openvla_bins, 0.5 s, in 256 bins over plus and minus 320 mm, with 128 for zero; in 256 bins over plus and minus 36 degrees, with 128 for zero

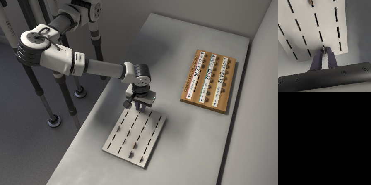R 6 67 1115, 0 58 81, -91 -34 24, 16. Base. Camera 978, 0 -59 -81

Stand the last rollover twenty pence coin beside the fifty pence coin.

128 128 127 128 128 128 0 128 128 128
